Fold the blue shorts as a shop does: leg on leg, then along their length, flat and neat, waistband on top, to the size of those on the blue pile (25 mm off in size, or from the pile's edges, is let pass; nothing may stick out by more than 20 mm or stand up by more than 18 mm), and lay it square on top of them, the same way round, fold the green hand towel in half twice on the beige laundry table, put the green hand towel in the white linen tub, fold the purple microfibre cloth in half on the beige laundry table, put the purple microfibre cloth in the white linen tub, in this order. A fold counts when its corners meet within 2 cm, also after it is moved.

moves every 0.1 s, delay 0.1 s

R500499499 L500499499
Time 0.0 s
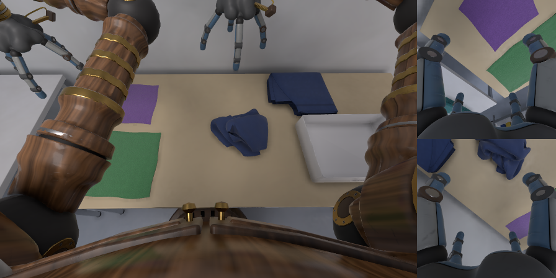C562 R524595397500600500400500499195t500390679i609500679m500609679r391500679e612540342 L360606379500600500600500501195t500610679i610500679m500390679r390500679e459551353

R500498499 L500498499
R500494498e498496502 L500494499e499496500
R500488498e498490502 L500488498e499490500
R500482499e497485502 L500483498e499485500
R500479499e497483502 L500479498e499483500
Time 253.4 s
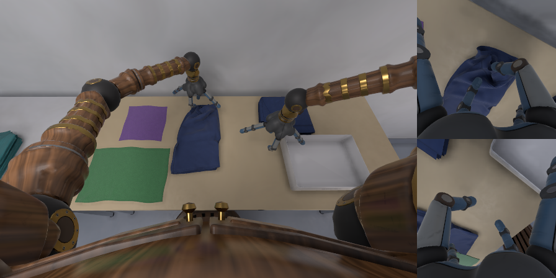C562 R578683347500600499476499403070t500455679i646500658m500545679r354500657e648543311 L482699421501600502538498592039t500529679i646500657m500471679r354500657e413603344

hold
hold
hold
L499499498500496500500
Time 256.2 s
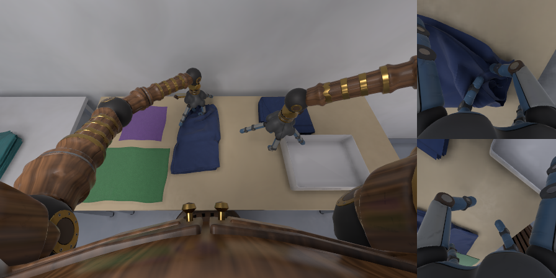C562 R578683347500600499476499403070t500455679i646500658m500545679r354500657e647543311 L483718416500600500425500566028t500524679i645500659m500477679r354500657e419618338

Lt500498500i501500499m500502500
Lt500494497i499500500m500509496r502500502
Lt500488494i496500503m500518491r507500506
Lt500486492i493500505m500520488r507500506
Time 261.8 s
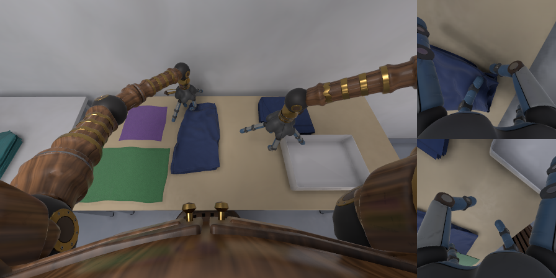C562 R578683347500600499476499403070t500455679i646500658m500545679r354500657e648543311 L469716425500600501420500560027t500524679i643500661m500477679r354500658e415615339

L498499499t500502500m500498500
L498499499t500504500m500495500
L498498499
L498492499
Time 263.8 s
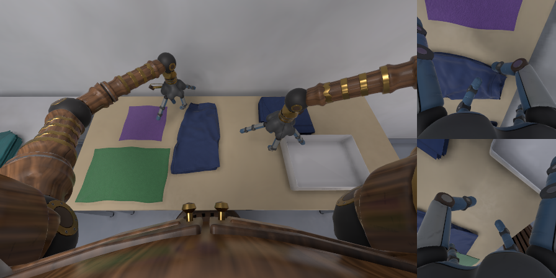C562 R579683347500600499476499403070t500455679i646500658m500545679r354500657e648543311 L456693411501600500424500566040t500530679i646500658m500470679r354500658e388610331

hold
Lm500499500
Lt500512504i495500504m500488504r505500504
Lt500536507i484500512m500463507r516500512
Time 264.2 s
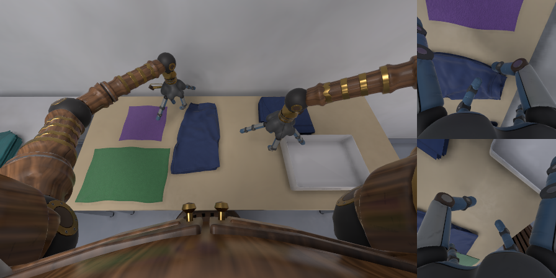C562 R579683347500600499476499403070t500455679i646500658m500545679r354500657e648543311 L456694411500600500424500566040t500530679i646500658m500470679r354500658e388610331

Lt500556505i473500517m500438503r527500517
Lt500556498i471500516m500436496r529500516
Lt500543492m500456492
Lt500524493i490500504r510500504
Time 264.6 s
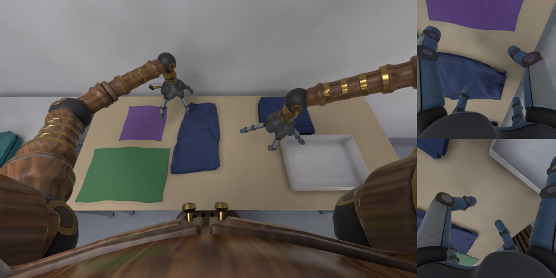C562 R579683347500600499476499403070t500455679i646500658m500545679r354500657e648543311 L456694411500600500424500566155t500586686i620500675m500412685r380500675e389610331

Lm500492497
hold
hold
Rr501500500 Lt500499500
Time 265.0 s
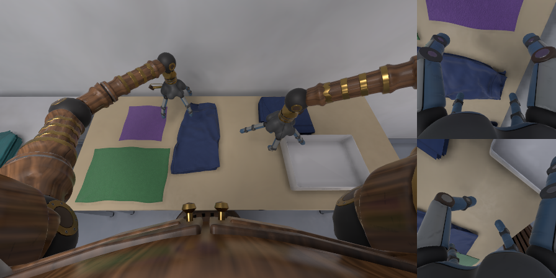C562 R579683347500600499476499403070t500455679i646500658m500545679r354500657e648543311 L456694411500600500424500566195t500610679i610500679m500391679r390500679e389610331

Rt500491503i495500504m500509503r505500505
Rt500474505i484500512m500530506r516500512
Rt500454504i473500517m500551503r527500518
Rt500449497i471500515m500552496r530500516
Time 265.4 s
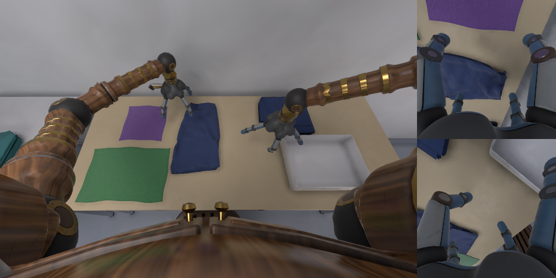C562 R579683347500600499476499403109t500436684i635500666m500565684r364500666e648543311 L456694411500600500424500566195t500609679i610500679m500390679r390500679e389610331

Ri479500510m500535494
Rt500482495i490500504
Rt500492498m500506498
hold
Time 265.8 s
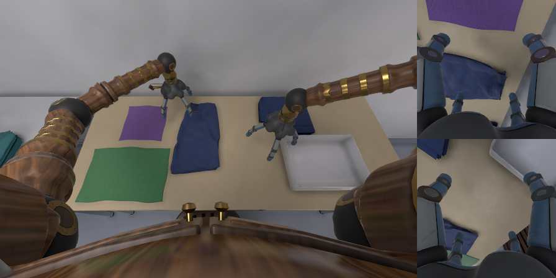C562 R579683347500600499476499403195t500392679i610500679m500608679r389500678e648543311 L456694411500600500424500566195t500609679i610500679m500390679r390500679e389610331

Rt500500499
R499499500t500504500i497500500m500498500r504500501 Lt500497500i497500500m500503500r503500500
R496499505t500507502i492500503m500492503r509500503 L500500500t500494502i492500503m500508503r508500503
R494499510500501500500t500502500i498500500m500498500r503500500 L501500502t500498500i499500500m500502500r502500500
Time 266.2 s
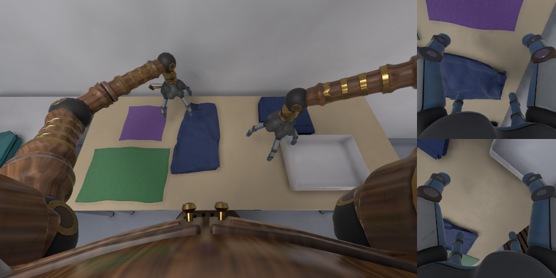C562 R578683347500600499476499403195t500392679i608500679m500608679r392500679e648543311 L456694411500600500424500566195t500607679i608500679m500392679r392500679e389610332

R492500513500502500500t500503501i495500501m500496501r505500501 L501500504t500499500i499500500m500502500r502500500
R492500514500502500500t500512503i481500504m500482504r518500504 L500500504501500499500t500492502i486500503m500514503r514500503
R492499514500502500500t500503499i498500499m500499499r502500499 L500500504t500500499i500500499m500500499r500500499
R491499515501502500500t500500498i501500498m500502498r499500498 L501500503t500498499i500500498m500501498r500500498
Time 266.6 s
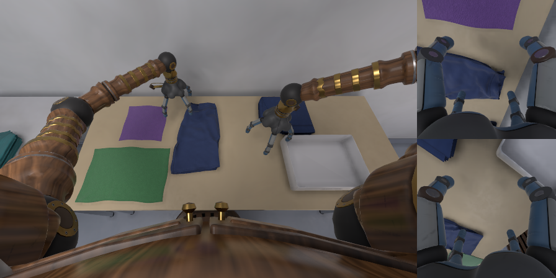C562 R576684353500600499474499404174t500401681i595500682m500596682r405500682e645545315 L457694413501600500424501566180t500601680i599500682m500402681r401500681e390610332

R490500516501502500500t500498498i505500497m500505497r496500497 L502500503t500499498i502500497r498500497
R489500516500503500500t500503499i499500498m500500498r501500498e487505515 L502500504500500499500t500496500i498500499m500502499r502500499
R489500517500503500500t500506500i497500499m500498499r503500499 L502500504t500496500i496500500m500505500r504500500
R489500517t500506500i496500500m500496500r504500500 L501501504t500495500i495500500m500505500r505500500
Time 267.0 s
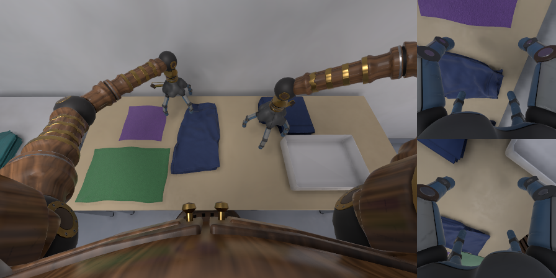C562 R571684361500600499470499405178t500402679i598500679m500599679r403500679e641547320 L458694415502600500424501566179t500599679i600500679m500401679r400500679e392610333

R489501517501502500500i495500500m500495500r505500500 L501501504t500497500m500505500r505500500
R489501517501503500500i495500500m500495500r506500500 L501501504t500496500i496500500m500505500r505500500
R488501518500503500500t500501500i495500500m500496500r505500500 L502500503500500499500t500498500i495500500m500505500r505500500
R487501518500503500500t500504500i495500500m500495500r506500500 L503501503t500496500m500505500r505500500
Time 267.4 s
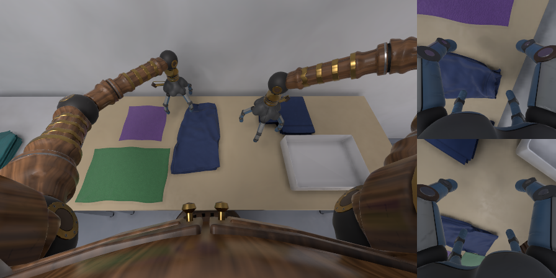C562 R567685369500600499466499406167t500406679i592500679m500594679r409500679e637549324 L459695417502600500425502566167t500594679i595500679m500407679r407500679e394610334

R486501518500503500500t500503500i495500500m500495500e484507515 L502501504t500498500i495500500m500505500r505500500
R487501519501503500500t500505500i495500500m500495500r506500500 L502501504501500499500t500495500i495500500m500505500r505500500
R486501519501503500500t500503500i495500500m500495500 L502501504t500492500i495500500m500505500r505500500
R486502518501503499500t500505500i495500500m500495500r505500500 L503502503t500495500i495500500m500505500r505500500
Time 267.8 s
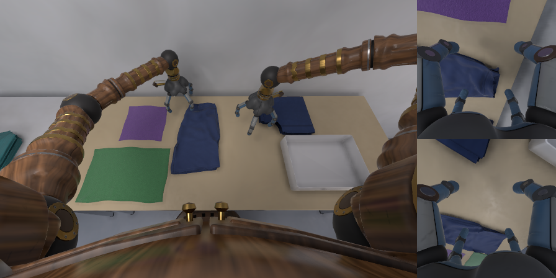C562 R562686378500600499462499408157t500411679i586500679m500588679r415500679e632552330 L460696419504600500424503566156t500589679i588500679m500413679r413500679e396610335

R485502518500503500500t500503500i495500500m500495500 L503501503t500493500i495500500m500505500r505500500
R485502518500503500500t500505500i495500500m500495500r505500500 L503501503500500499500t500497500i495500500m500505500r505500500
R486502517501503500500t500503500i495500500m500495500r504500500e482508513 L502501503t500498500i495500500m500505500r505500500
R485503517501503500500t500505500i494500500m500495500r506500500 L502502502t500497500i495500500m500505500r505500500
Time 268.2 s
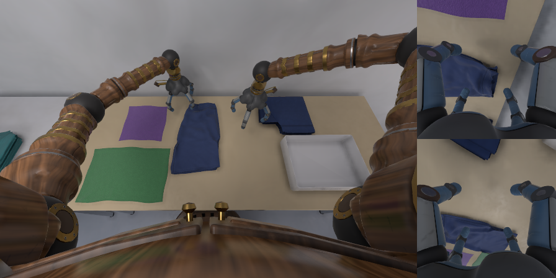C562 R555687387500600499457499410146t500416679i580500679m500582679r420500679e625557335 L462697421505600500425503566143t500582679i583500679m500419679r419500679e399610336

R485502518501503500500m500495500 L503502502t500498500i495500500m500505500r505500500
R484503517501503500500t500506500i495500500m500495500r506500500 L503502503500500499500t500495500i495500500m500505500r505500500
R484503517500503500500t500508500i496500500m500495500 L503502503t500492500i495500500m500505500r505500500
R484503516500503500500t500505500i495500500m500495500r505500500 L503502502t500495500i495500500m500505500r505500500
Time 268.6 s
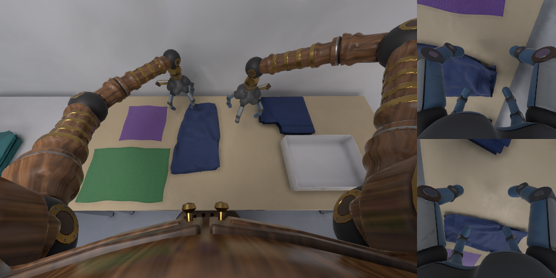C562 R549689395500600499453499412134t500423679i574500679m500576679r426500679e618560340 L463698423505600500425504566133t500578679i577500679m500425679r425500679e401610337

R485503516501503500500t500503500i495500500m500495500r504500500e478510512 L503502501i495500500m500505500r505500500
R484503516501503500500t500504500i495500500m500495500r505500500 L504501501t500496500i495500500m500505500r505500500
R484503515501503500500t500504500i495500500m500495500r505500500 L504502502i495500500m500505500r505500500
R484504515501503500500t500505500i495500500m500495500r505500500 L503503502t500494500i495500500m500505500r505500500
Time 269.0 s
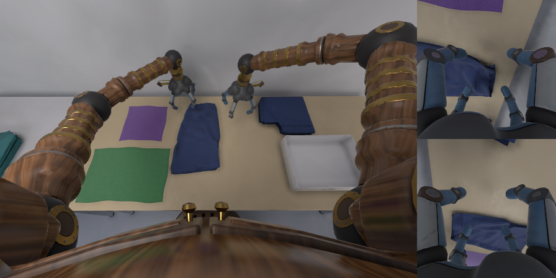C562 R542691403500600499449499414122t500429679i569500679m500570679r431500679e610564344 L465700424505600500425504566121t500572679i571500679m500431679r430500679e404610338

R484504515501503500500t500505500i495500500m500495500r505500500 L503502501t500495500i495500500m500505500r505500500
R484504514500503501500t500505500i495500500m500495500r505500500 L504502501t500495500i495500500m500505500r505500500
R485505513500503501500t500505500i495500500m500495500r505500500e478512508 L504503502t500495500i495500500m500505500r505500500
R484506512t500505500i495500500m500495500r505500500 L504503501t500495500i495500500m500505500r505500500
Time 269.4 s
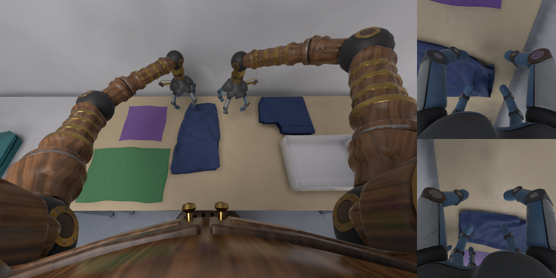C562 R536693410499600499445498417110t500435679i563500679m500565679r437500679e603569348 L467702426505600500425504565109t500565679i565500679m500437679r436500679e407610339

R484507512501502501500t500505500i495500500m500495500r505500500 L503502501t500495500i495500500m500505500r505500500
R485508512501503501500t500505500i495500500m500495500r505500500 L503502501t500495500i495500500m500505500r505500500
R485508511501503501500t500505500i495500500m500495500r505500500 L504503501t500495500i495500500m500505500r505500500
R484508510500503501500t500505500i495500500m500495500r505500500 L505503500t500495500i495500500m500505500r505500500
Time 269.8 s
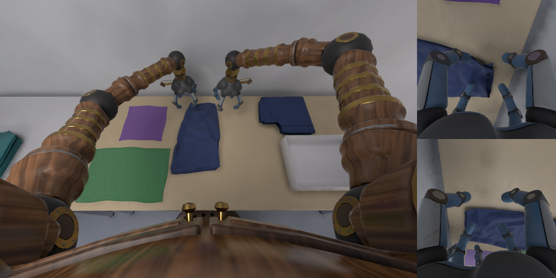C562 R529696416498600499442498419098t500441679i557500679m500559679r443500679e595573350 L468703427506600500425504565097t500559679i559500679m500443679r442500679e409610339

R484508510t500505500i495500500m500495500r505500500 L504503500t500495500i495500500m500505500r505500500
R485509510501502500500t500505500i495500500m500495500r505500500 L503503501t500495500i495500500m500505500r505500500
R486509509501503501500t500505500i496500500m500495500r505500500 L503503500t500495500i495500500m500505500r505500500
R486508508501503501500t500505500i495500500m500495500r504500500e477513502 L504502500t500495500i495500500m500505500r505500500
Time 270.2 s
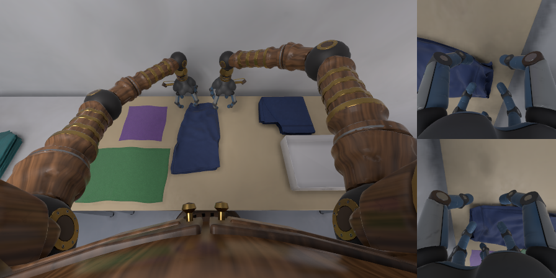C562 R522701421497600499439497421085t500448679i551500679m500553679r449500679e586580352 L470705427505600500425504566084t500552679i553500679m500449679r448500679e412611340

R487508508t500505500i495500500m500495500r504500500e475512502 L504502500t500495500i495500500m500505500r505500500
R487507508501502501500t500505500i495500500m500495500r504500500e475514502 L503502500t500495500i495500500m500505500r505500500
R488508507t500505500i496500500m500495500r504500500 L503503500t500495500i495500500m500504500r505500500
R488507506501502501500t500505500i496500500m500495500r504500500 L503502500t500495500i495500500m500504500r505500500
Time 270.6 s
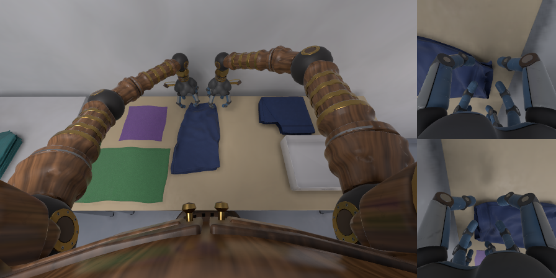C562 R516705425495600499436496423073t500454679i545500679m500547679r454500679e578584353 L472707428505600500425504565072t500546679i547500679m500455679r454500679e415611340

R489507505t500503499i496500499m500496499r503500499 L504502499t500499500i498500500m500501500r501500500
R491506504500502500500t500511496i484500495m500484495r515500495 L503501499t500492498i489500497m500511497r511500497
R494502502t500501500i499500500m500498500r501500500 Lt500499500i498500500m500501500r501500500
Rt500506498i492500497m500491497r509500497 L500499499t500496499i495500499m500505499r505500499
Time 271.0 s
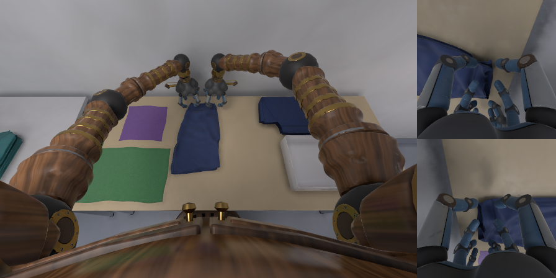C562 R512708428495600499434496425053t500463677i535500676m500536676r463500676e570589353 L473708428505600500425504566058t500539678i540500678m500461677r461500677e417611341

R500499498t500495502i507500502m500506502r495500502 Lt500503501i503500501m500496501r496500501
Ri506500502r496500502 Li502500501m500497501r497500501
Rr494500503
Rm500503501
